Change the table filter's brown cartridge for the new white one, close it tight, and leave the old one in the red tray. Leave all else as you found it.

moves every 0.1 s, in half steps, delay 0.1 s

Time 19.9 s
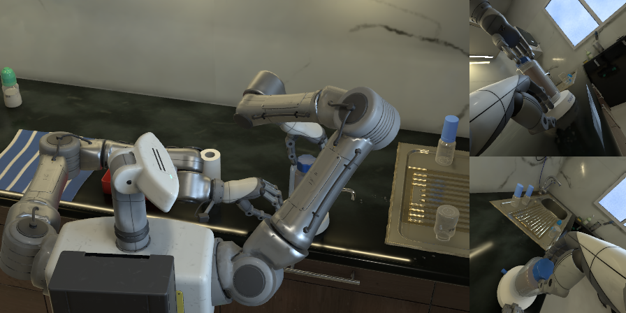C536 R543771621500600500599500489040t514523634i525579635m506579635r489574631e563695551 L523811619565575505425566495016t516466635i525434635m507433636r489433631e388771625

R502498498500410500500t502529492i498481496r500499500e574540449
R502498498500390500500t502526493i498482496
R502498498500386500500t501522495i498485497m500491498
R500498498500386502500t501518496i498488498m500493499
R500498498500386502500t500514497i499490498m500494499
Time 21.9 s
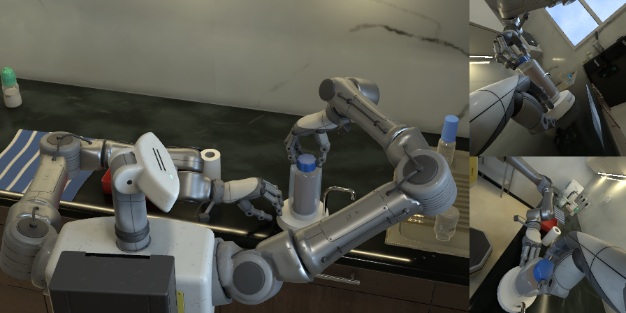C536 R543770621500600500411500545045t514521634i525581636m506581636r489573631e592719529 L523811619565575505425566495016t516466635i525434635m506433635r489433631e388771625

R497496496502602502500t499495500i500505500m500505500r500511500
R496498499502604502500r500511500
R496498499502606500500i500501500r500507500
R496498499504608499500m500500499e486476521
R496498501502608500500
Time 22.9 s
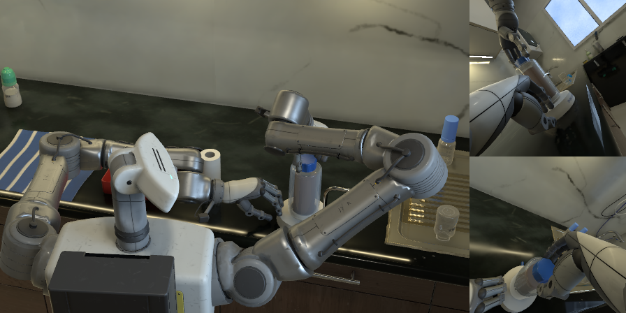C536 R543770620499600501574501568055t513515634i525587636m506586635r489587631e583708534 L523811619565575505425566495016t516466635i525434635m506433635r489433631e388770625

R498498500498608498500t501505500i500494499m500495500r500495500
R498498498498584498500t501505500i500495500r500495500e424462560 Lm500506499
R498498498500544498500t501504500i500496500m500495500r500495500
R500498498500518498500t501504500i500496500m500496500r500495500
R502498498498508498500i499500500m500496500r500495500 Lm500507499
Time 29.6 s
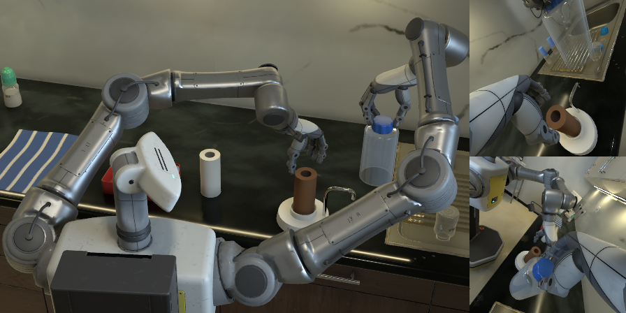C536 R585733609500600500405500532039t514525634i524580636m506579635r489572631e590716528 L542773620500600500425500434068t512491634i525407635m506407635r489406631e436718604

Rt503543482 L500544500t501494500i500505500
Rt503543482 L498538500t501495500i500505500m500505500r500505500
Rt503543482 L498524498t501496500i500505500m500505500r500505500
Rt503543482i498470490 L497510496i500505500m500505500r500505500
Rt503543482 L497502496t501497500i500505500m500505500r500505500
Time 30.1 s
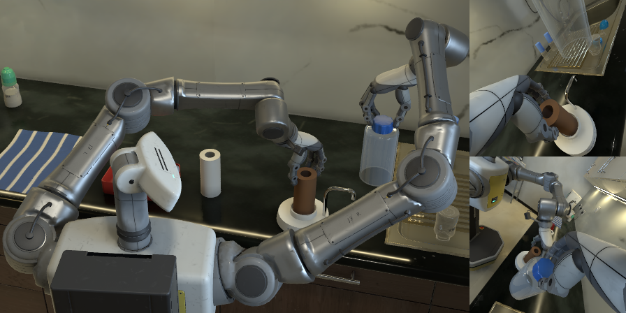C536 R585733609500600500405500532039t514525634i524580636m506579635r489572631e590716528 L543783621500600500425500434054t513484634i525414635m506413635r489413631e436722606

Rt502543482 L498500498t501497500i500499500m500505500r500505500
Rt502543482 Lt500501500i500499500m500505500r500505500
Rt502543482 Lt501489499i500507499m500503499r500505500
Rt502543482 Lt502471493i499518497m500508497r500503500
Rt502543482 Lt505454485i498526494m500512496
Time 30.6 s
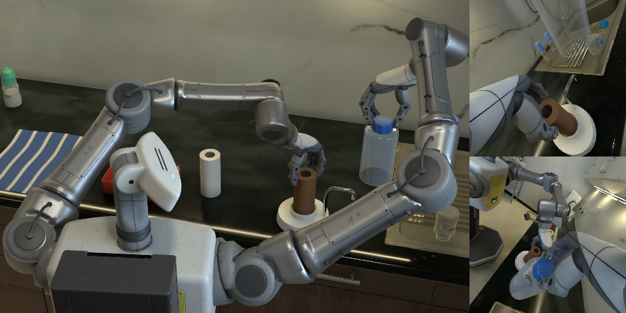C536 R585733609500600500405500532038t514525634i525580635m506579635r489572631e590716528 L543783621500600500425500434049t513482634i525417635m506418635r489421631e436722606

Rt502543482 Lt505454483i498526493m500514496
Rt502543482 L497494496t505454483i497529492m500516496r500501500
Rt502543482 L498484498t505455483r500502500
Rt502543482 L498464498t505455483
Rt502543482 L494438499t505455483
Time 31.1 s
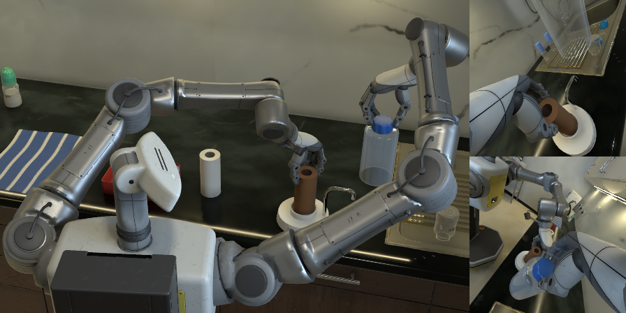C536 R585734609500600500405500532038t514525634i525580635m506579635r489572631e590716528 L543782621500600500425500434046t514479634i525417635m507418635r489423631e436722606

Rt501543482 L484418501t505455483
Rt501543482 L459416510500494498500t505455483
Rt501543482 L432428519500488498500t505455483e447454500
Rt501543482 L410450528500482500500t505455483e432456505
Rt501543482 L400468530500480500500t505455483
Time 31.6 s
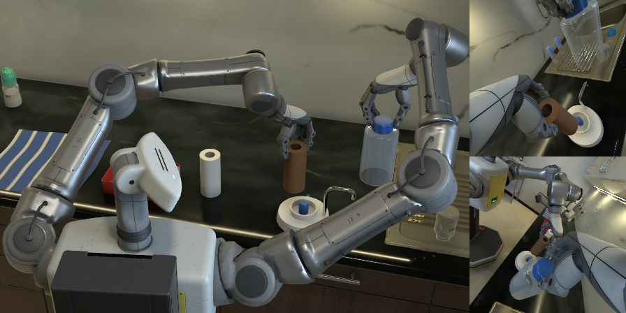C536 R585734609500600500405500532038t514525634i525580635m506579635r489572631e590716528 L533763624501600500429501430046t514479634i525417635m507418635r489424631e428712605

Rt501543482 L398476532500482500500t505455483
Rt501543482 L396478532500482502500t505455483
Rt501543482 L394480533498480502500t505455483
Rt501543482 L396478532498480502500t505455483
Rt501543482 L396478532500480502500t505455483
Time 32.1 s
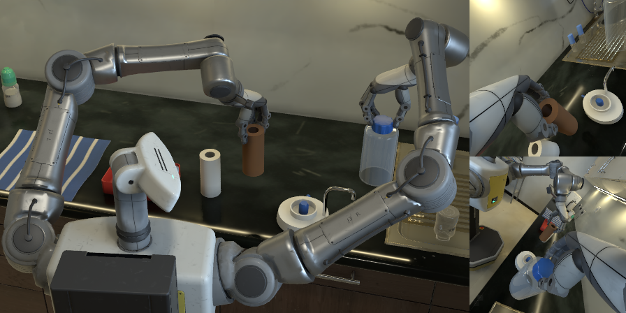C536 R585733609500600500405500532038t514525634i525580635m506579635r489572631e590716528 L506757633501600500442501418046t514479634i525417635m507418635r489424631e405705607

Rt500543482 L396478532500480502500t505455483
Rt500543482 L394478533498480502500t504455483
Rt500543482 L396478532498482500500t504455483e424490488
Rt500543482 L396480532500480500500t504455483
Rt500543482 L396478532500480502500t504455483
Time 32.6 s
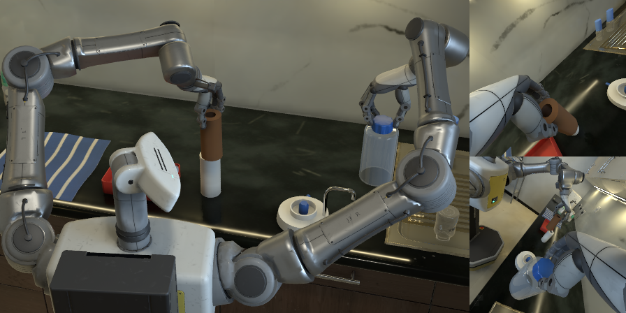C536 R585733609500600500405500532038t514525634i525580635m506579635r489572631e590716528 L480752642502600500457501410046t514479634i525417635m507418635r489424631e383701605

Rt500543482 L396478532498480502500t504455483
Rt500543482 L394482533498480502500t504455483
Rt500543482 L394490533500480502500t504455483
Rt500543482 L396498532500478500500t504455483
Rt500543482 L402516531500476500500t504455483e446510482
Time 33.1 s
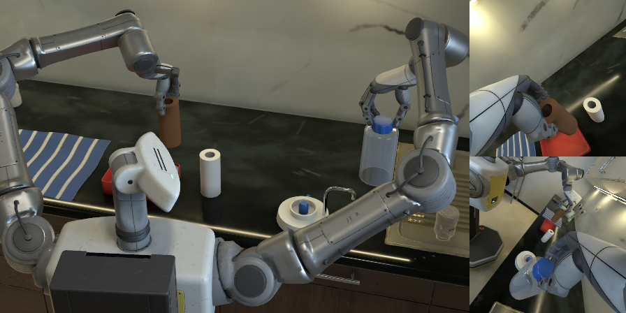C536 R585733609500600500405500532038t514525634i525580635m506579635r489572631e590716528 L452748651501600500475501403046t514479634i525417635m507418635r489424631e363701600

Rt500543482 L410540528500478502500t504455483
Rt499543482 L427564522500486502500t504455483
Rt499543482 L446582517t504455483
Rt499543482 L467588508t504455483
Rt499543482 L482580503t504455483
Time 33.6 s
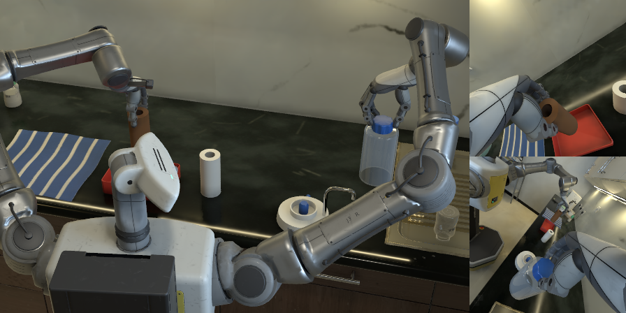C536 R585733609500600500405500532038t514525634i525580635m506579635r489572631e590716528 L433763658501600500488501401046t514479634i525417635m507418635r489424631e349707598

Rt499543482 L494558499t504455483
Rt499543482 L497534496t504455483e503508507
Rt499543482 Lt504455483
Rt499543482 Lt504455483
Rt499543482 Lt504455483
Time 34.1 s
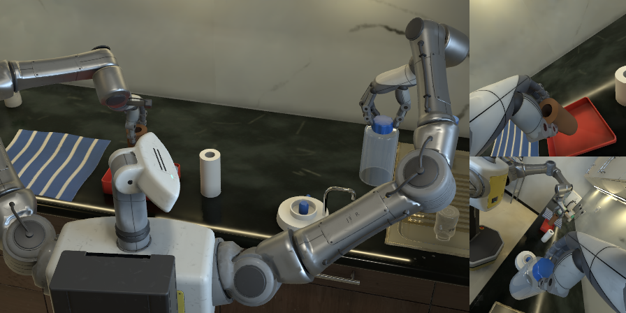C536 R585733609500600500405500532038t514525634i525580635m506579635r489572631e590716528 L432775658500600500488500401046t514479634i525417635m507418635r489424631e348712600

Rt499543482 Lt504455483
Rt498543482 L498502498t504455483m500517495
Rt498543482 L498510498t504455483
Rt498543482 L498522498t504455483
Rt498543482 L498540498t504455483
Rt498543482 L498552498t504455483
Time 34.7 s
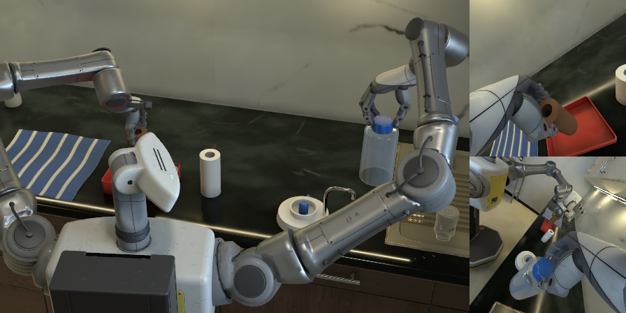C536 R585733609500600500405500532038t514525634i525580635m506579635r489572631e590716528 L432777658500600500488500401046t514479634i525417635m507418635r489424631e348713600

Rt498543482 L498548498t504455483
Rt498543482 L497538496t504455483
Rt498542482 L499524496t504455483
Rt498542482 L499514496t502469491i498519496m500511497
Rt498543482 Lt500492499i500505500m500503500
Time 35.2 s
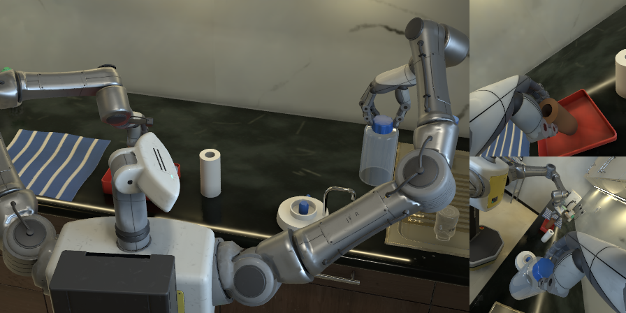C536 R585733609500600500405500532038t514525634i525580635m506579635r489572631e590716528 L432789658501600500488500401046t514479634i525417635m507418635r489424631e348717603

Rt498543482 L498498498t500501500i500499500m500499500
Rt498543482i498471491 Lr500499500
Rt497543482m501484495 Li499499500m500499500r500498500
Rt497543482 Lt500500499m500499500
Rt497543482 Lt500503500i500497500m500496500r500496500
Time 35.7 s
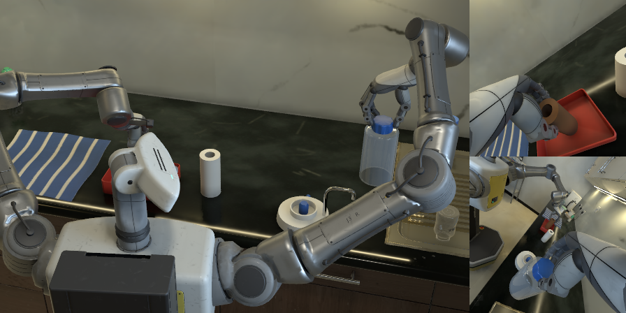C536 R585733609500600500405500532038t514525634i526580635m506579635r489572631e590716528 L432789658501600500488500401051t513482634i525415635m507416635r489423631e348717604

Rt497543482 Lt499508500i500493500m500492500r500490500
Rt497543482 Lt498511500i500490500m500491500r500486500
Rt497543482 L498496498t499508500i500491500m500493500r500488500
Rt497543482 L498492498t499503500i500496500m500497500r500493500
Rt497543483 L497482496i500501500m499500500
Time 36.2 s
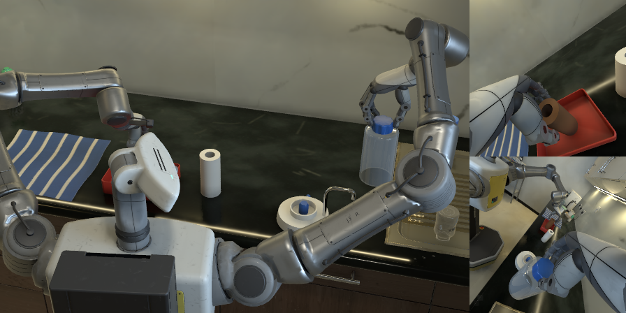C536 R585733609500600500405500532038t514525634i526580635m507579635r489572631e590716528 L432789658500600500488500401070t512492634i525405636m507406636r489409632e348717604

Rt498543483 L499468496m500501500
Rt498543483 L507446497i500503500
Rt498543482 L526436495e524470497
Rt498543482 L561454490500502500500e554472514
Rt498543483 L591482484e579484529
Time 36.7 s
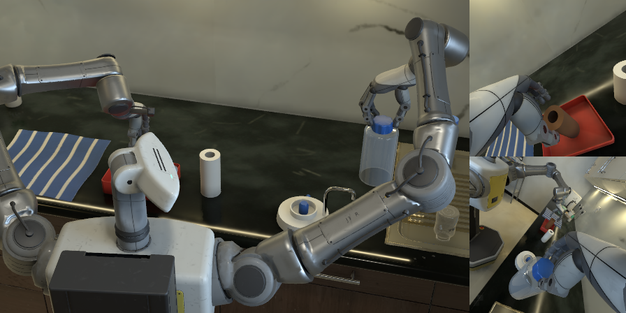C536 R585733609500600500405500532038t514525634i526580635m507579635r489572631e590716528 L434779658501600500488501401069t512492634i525407636m507406636r489407632e350713602

Rt498543483 L601500484500502500500e590492533
Rt498543483 L601504484500504500500e594496531
Rt498543483 L601506482e595498526
Rt498543483 L598506481
Rt498543483 L590504482502502498500
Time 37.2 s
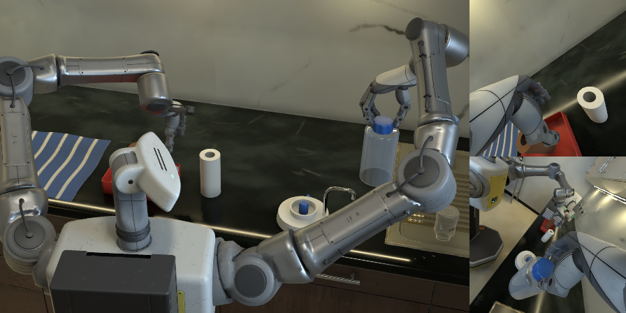C536 R585734609500600500405500532038t514525634i526580635m507579635r489572631e590716528 L458778655500600500485500401069t512492634i525407636m507407636r489407632e373710609

Rt498543483 L579504487502504498500
Rt498543483 L553504490
Rt498543483 L529502492
Rt498543483 L511498496
Rt498543483
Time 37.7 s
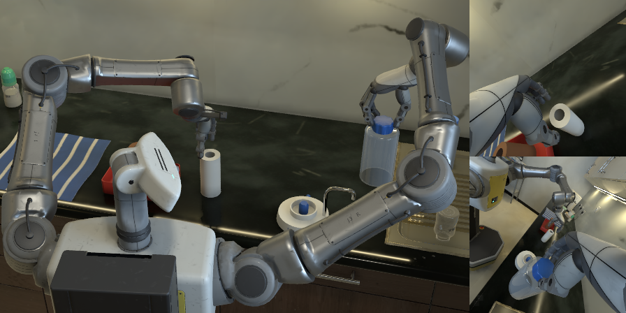C536 R585734609500600500405500532038t514525634i526580635m507579635r489572631e590716528 L479780651500600500483500401069t512492634i525407636m507407636r489407632e389711612

Rt498543483 L498498498500500500500
Rt498543483
Rt498543483
Rt498543483 L497502496
Rt498543483 L501510496
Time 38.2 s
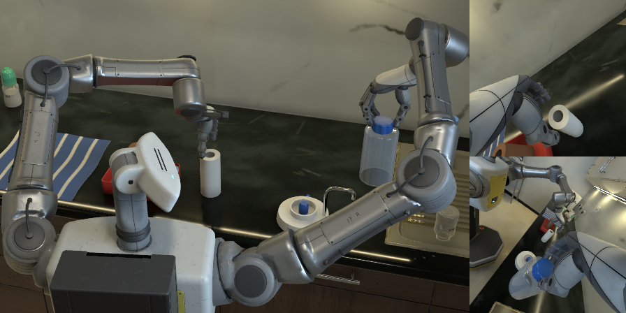C536 R585733609500600500405500532038t514525634i526580635m507579635r489572631e590716528 L480779651500600500483500401069t512492634i525407636m507407636r489407632e390711612

Rt498543483 L503520495t500497500i500502500m500503500r500502500
Rt498543483 L504536497t501495500i500504500m500505500r500505500
Rt498543483 L504544497t501495500i500504500m500505500
Rt499543483 L502538498t501495500i500505500m500505500r500505500
Rt499543482 L497524496t501496500i500505500m500505500r500505500
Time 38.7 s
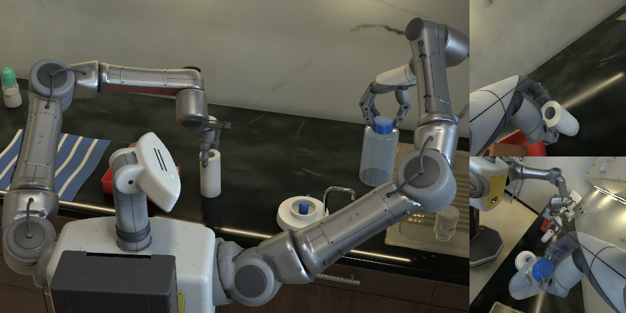C536 R585734609500600500405500532038t514525634i526580635m507579635r489572631e590716528 L481788651500600500483500401060t512487634i525411636m507411636r489411632e392714614

Rt499543482 L497512496t501496500i500505500m500505500r500505500
Rt499543483 Lt501496501i500505500m500506500r500505500
Rt499543483 L498500498t501496501i500505500m500506500r500505500
Rt499543483 Lt500498500i500502500m500501500r500505500
Rt499543482 Lt502478496i499511498m500505498
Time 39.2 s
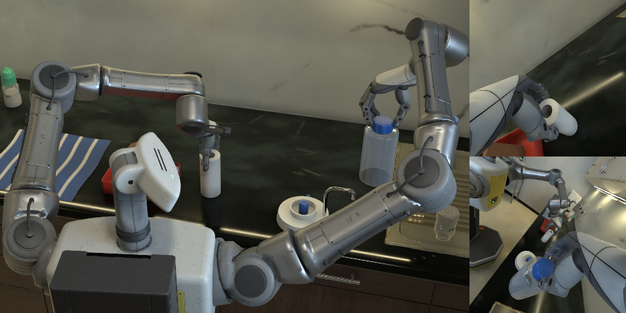C536 R585733609500600500405500532038t514525634i526580635m507579635r489572631e590716528 L481791651500600500483500401051t513484635i525417636m507418636r489419632e393715615

Rt499543482 Lt504461488i498520495m500510496
Rt499543482 Lt505453483i498526493m499514496
Rt499543483 Lt504455484i498527493m499514496
Rt499543483 Lt505455483i497531491m499518495r500503500
Rt499543482 Lt505456483e495532515
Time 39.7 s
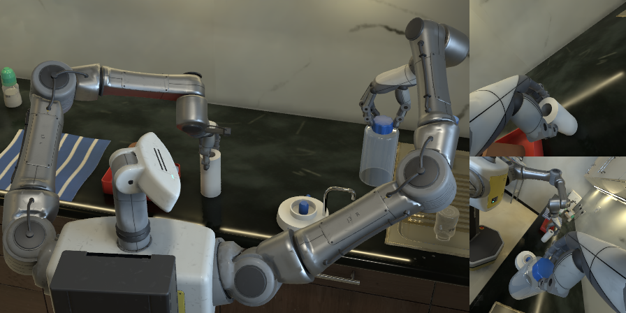C536 R585733609500600500405500532038t514525634i526580635m507579635r489572631e590716528 L481791651500600500483500401046t514479634i526416635m506417635r489421632e392716615

Rt499543482 Lt505455483i497531492m500518495e487560527
Rt499543482 L498500498t504455483e487572529
Rt499543483 Lt504455483e491572526
Rt499543483 L499496496t504455483e494570524
Rt499543482 L497488496t504455482e498540513
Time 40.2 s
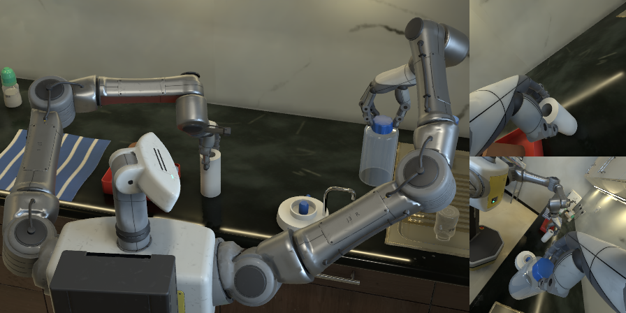C536 R585733609500600500405500532038t514525634i526580635m507579635r489572631e590716528 L481791651500600500483500401046t514479634i526417636m507417635r489424632e389729620

Rt499543482 L498472498t504455482e502506502
Rt499543482 L505448495t504455482
Rt499543482 L520430486500504500500t504455483
Rt499543482 L548444472500510500500t504455483
Rt499543482 L576466461500516500500t504455483
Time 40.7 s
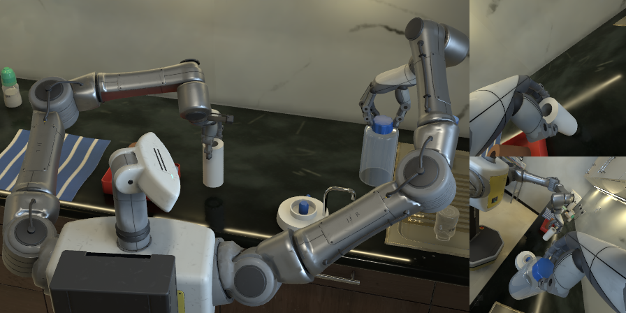C536 R585733609500600500405500532038t514525634i526580635m507579635r489572631e590716528 L484779649500600500481500402046t514479634i526416636m507417635r489424632e390729620

Rt499543482 L589480454500518500500t504455483
Rt500543482 L592484451502518500500t504455483
Rt500543482 L590486450502518498500t504455483
Rt500543482 L590488450500518498500t504455483
Rt500543482 L590486450500518498500t504455483
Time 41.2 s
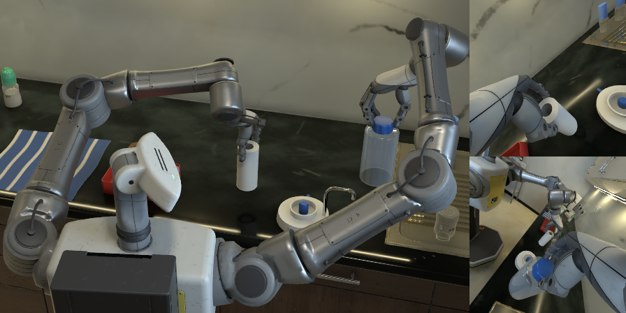C536 R585734609500600500405500532038t514525634i526580635m507579635r489572631e590716528 L508775637500600500466500406046t514479634i526416636m507417635r489424632e410726617

Rt500543482 L592488451502518500500t504455483
Rt500543482 L592488451502518498500t504455483
Rt500543482 L590488452502516498500t504455483
Rt500543483 L583488455502516498500t504455483
Rt500543483 L572490460502514498500t504455483
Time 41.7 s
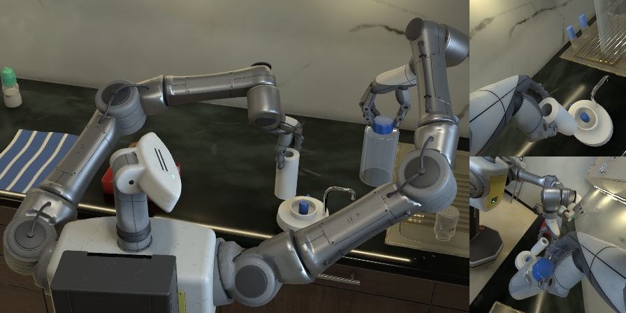C536 R585734609500600500405500532038t514525634i526580635m507579635r489572631e590716528 L533772625499600500451499413046t514479634i526416636m507417635r489424632e431725610

Rt500543483 L546502473500510498500t504455483
Rt500543482 L522510486t503455483
Rt500543482i496471490 L506508497t503455483
Rt500543483 L500502498t503455483i497531491
Rt500543483 Lt503455483
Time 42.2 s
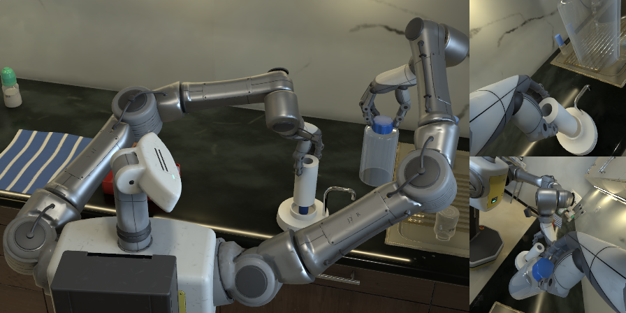C536 R585733609500600500405500532038t514525634i526580635m507579635r489572631e590716528 L543774621500600500446499416046t514479634i526416636m507417635r489424632e441727605

Rt500543482m499484494 Lt503455483
Rt500543482 L498498498t503455483
Rt500543483 L498506500t503455483
Rt500543483 L498516500t503455483
Rt500543483 L498524500t503455483
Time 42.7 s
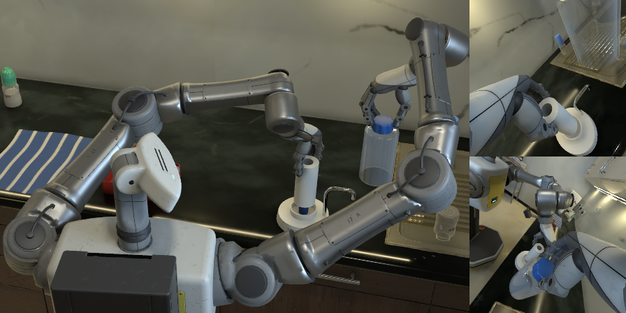C536 R585733609500600500405500532038t514525634i526579635m506579635r489572631e590716528 L543775621500600500446500416046t514479634i526417636m507417635r489424632e441727605

Rt500543483 L498528498t503455483e503528507
Rt500543483 L498528498t503455483e503528507
Rt500543483 L498526498t503455483
Rt500543483 L498522498t503455483
Rt500543483 L497514496t503455483
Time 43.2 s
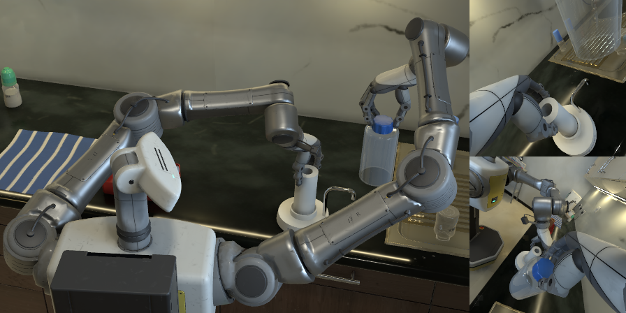C536 R585733609500600500405500532038t514525634i526579635m506579635r489572631e590716528 L543783621500600500446500416046t514479634i526417636m507417635r489424632e441732607

Rt500543483 L497506496t503455483
Rt500543483 Lt503455483
Rt500543483 Lt503455483
Rt500543483 Lt503455483
Rt500543483 Lt502465490i497523495m500513497
Rt500543483 Lt500488498i499508499m500505499
Rt500543483 L500500498t500501500i500499500m500499500
Rt500543483 L500498498r500499500
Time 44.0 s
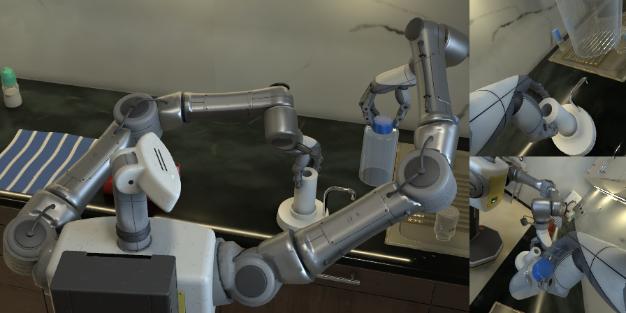C536 R585733609500600500405500532038t514525634i526579635m506579635r489572631e590716528 L543784621500600500446500416048t513481634i526416636m507417635r489424632e441733607

Rt500543483 L497498496i500499500m500499500r500498500
Rt500543483 Lt500499500i500499500m500499500
Rt500543483 L497494496t500501500i500497500m500497500r500496500
Rt500543483 L498484498t499506500i500493500m500493500r500492500
Rt500543483 L498470498t500499500i499502500m500502500r500503500
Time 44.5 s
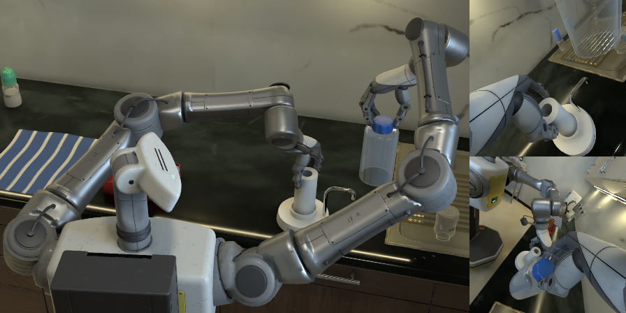C536 R585733609500600500405500532038t514525634i526579635m506579635r489572631e590716528 L543783621500600500446500416053t513483634i526413636m507414635r489421632e441733607

Rt500543483 L491450498502502498500t500499500i499508500m500508500r500509500
Rt500543483 L483440495502504498500t500499500i499512500m500512500r500513500
Rt500543483 L460454495506514491500i500511500m500511500r500506500
Rt500543483 L442478493509524484500t500501500i500510500m500511500r500505500
Rt500543483 L427494494510528480500i500511500m500511500r500503500
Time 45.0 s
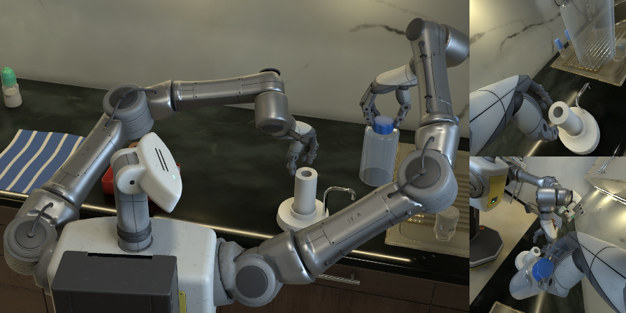C536 R585733609500600500405500532038t514525634i526579635m506579635r489572631e590716528 L538772620505600503440506420044t513484634i525423636m507424636r489429632e436727609

Rt500543483 L423502491510528480500i500506500m500506500
Rt500543483 L425506490510528480500t500497500i500502500m500501500
Rt500543483 L431508489511530482500t502478497i499510497m500505498
Rt500543483 L439512491511530482500t501497500i500503500m500502500
R496498499t500543483 L448518494510530480500t500498500i500501500m500501500
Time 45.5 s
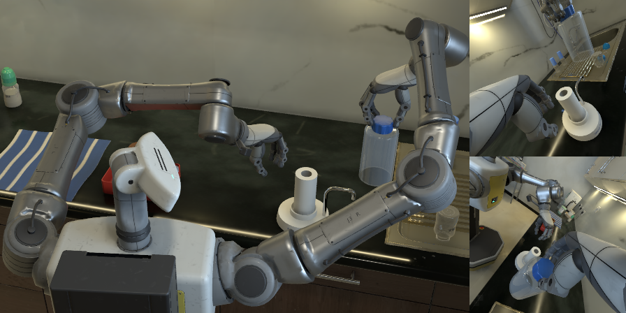C536 R585733609500600500405500532038t514525634i526579635m506579635r489572631e590716528 L521773619525596510424526440023t515474633i525435635m507434635r489432632e406732620

R484498501t500543483 L456524496510528480500t500502501
R469496506t500543483 L465528497510528480500t501494501
R443496511t500543483e498500509 L475534497510530480500t502490500
R420496518t500543483 L483538497512530479500t501494500
R403498523t500543483 L491542498512530479500t500495499i500502499m500501499
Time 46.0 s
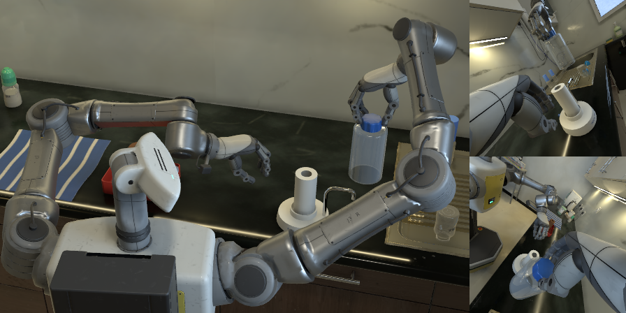C536 R577734612500600500405500532038t514524634i526579635m506579635r489572631e590716528 L513780618545588511418546465020t515469634i525433635m507433635r489432632e385747624

R393496525t500543483 L498544500510528480500t502481494i499511496m499506497
R391496525t500543483 L504546499510528480500t500499500i500500501m499500500
R395502525t500543483 L508546500511528482500t499500501i500498501m500499501
R410526522t500543483 L516552501508520486500t499495498i499502499m500501500e513498502
R434556515t500543483 L529562502504510491500t499503501i500497500m501499500e531520504
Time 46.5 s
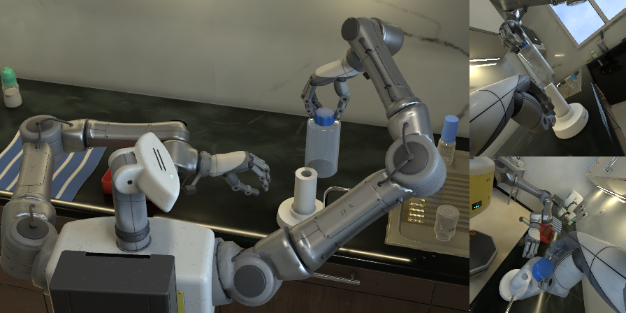C536 R549734619501600500405501532038t514524634i526579635m506579635r489572631e585711532 L514792619562578506422562492013t516464634i525435635m506434635r489432632e378759624

R465584507t500543483e503510506 L543572500e545548503
R488600500t500543483e522528496 L545572501i501495502m500497501e549558501
R498598498t500543483 L533558500500500500500m500499501e538550499
R501590496t500543483 L514546499
R497566496t500543483 L502532500
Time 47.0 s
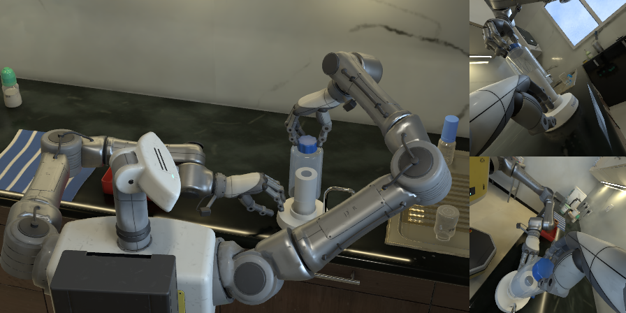C536 R543758621500600500405500532038t514524634i526579635m506578635r489572631e588715533 L524809619564577505423564495016t516465634i525433636m507433635r489432632e388769625

R497540496t500543483 L498520498
R497516496t500543483 L498516498
Rt500543483
R502500500t500543483 L502512498m500504500
Rt500543483 Li500502499
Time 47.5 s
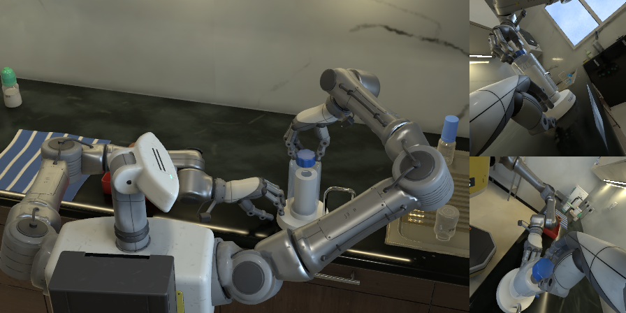C536 R543766620500600500405500532038t514524634i526579635m506578635r489572631e590717532 L524812619565576505425565495018t516465634i525432636m507430635r489432632e388774624

Rt500543483 Lm500505500
Rt500543483
R500500500t500543483 Lm500506500
R500504502t500543483 Li499502499
R500508502t500543483 Lm499506500
R498512500t500543483 Li499502500m499507500
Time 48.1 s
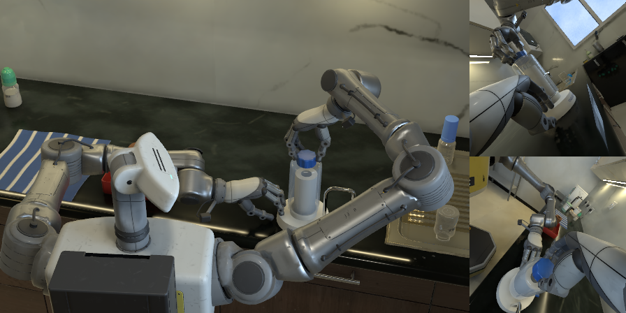C536 R543767621500600500405500532038t514524634i526579635m506578635r489572631e590717532 L524812619565575505425566495017t516466634i525433635m507431635r489432632e388774624

R498512498t500543483 Li500502500
R498510498t500543483
R500506498t500543483 Lm500507499
Rt500544483
Rt500543483 Lm500507499
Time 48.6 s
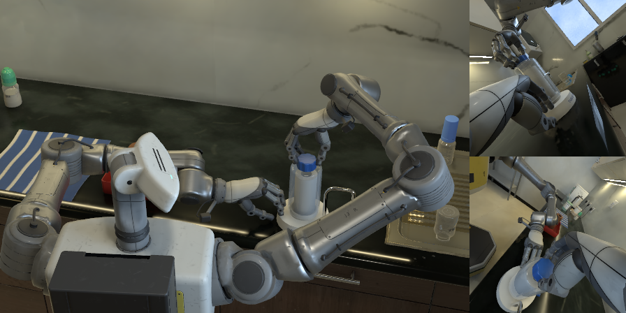C536 R543770621500600500405500532038t514524634i526579635m506578635r489572631e590718532 L524811619566575505425566495016t516466634i525434635m506432636r489432632e388774624

Rt500544483
Rt500544483 Li501500500m500508499
R498498498t500544483
Rt500544482
Rt500544482
Rt500544482 Li499500500m500509498
Rt500544482
Rt500544482
Rt500544482
Rt500544482 Li500499500
R498500498500510500500t499532490i498479495m500489497 Lm500509497
R500502498500548498500t499510498i499494499m500497499
R500504498500586498500t500499500i500501500m500501500 Lm500510497
R500504498502604500500r500501500
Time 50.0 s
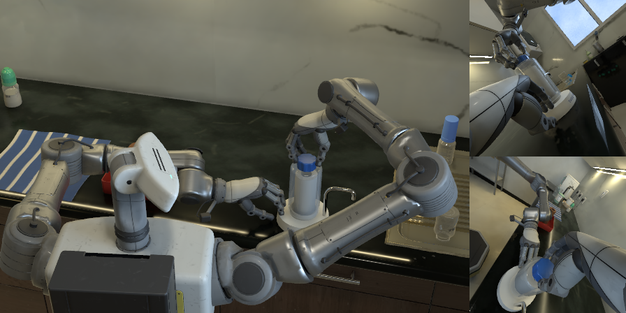C536 R544770621501600499415501553040t514523634i526580635m506579635r489572631e591719529 L524812619566575505425566495017t516466634i525433635m507432636r489432632e388774624

R498504498502606502500
R496500499504606501500t501507499i498497500r500503500 Lm500511497
R496498499504606499500t502518497i498491499m500496500
R496498501504610499500t503530492i498485497m500493498
R496498501502612500500t504536489i498482496m500491498e466444545 Lm500511497
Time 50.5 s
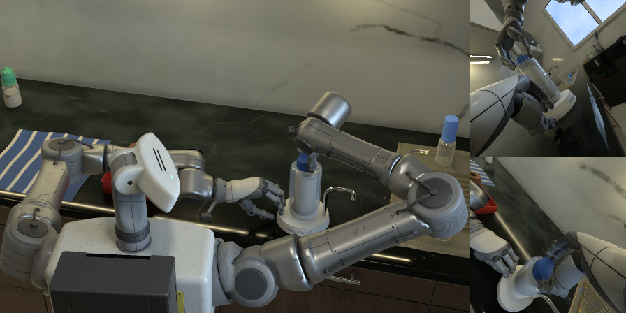C536 R544770621500600499496501600041t514523634i525580635m506579635r489575631e596725521 L524812619565575506425566495017t516466634i525433635m507432635r489432632e388774624

R494498503502614500500t503533490i498484496m500493498
R494498503502614498500t503529492i499485497m500494498
R496498503502614498500t502526493i499488497m500495498 Lm499512497
R497498505500614498500t502522495i499489498m500496499e402416582
R499498504500614498500t501519495i499491498m500497499
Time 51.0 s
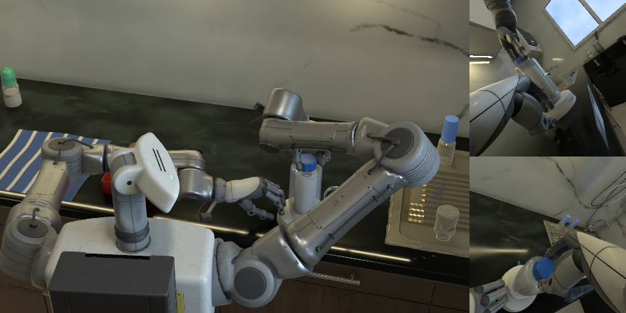C536 R543771620499600500584501554040t514523634i525580635m506578635r489576631e581706536 L524812619566575506425566495017t516466634i525433635m507432636r489432632e388774624

R499498504500612498500t501517497i499492499e411456585
R499498504499578496500t500508499i500497500m500499500e449486563 Lm500513496
Rt500501500i500499500m500499500 Lm500514495
R500498502500502498500t500499500i500500499m500500499r500501500
R500498500500492500500m500501500
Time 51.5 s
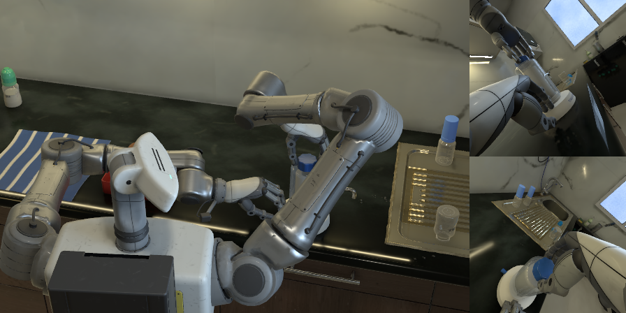C536 R543771621500600500600500492042t514522635i525581636m506579635r489576631e565697551 L524812619566575505425566495017t516466634i525433635m507432636r489432632e389774624

R500498500500462500500t500500499i500501500r500502500 Lm499514495
R500498500500424500500t500499499i500502500m500502500r500503500
R499498496500400500500t499494500i500506501m500506500r500507500e583552437 Lm499515494
R499498496502392500500t499492500i500506500m501507500r500509500 L500514498
R499498496502390502500t499495500i500503500
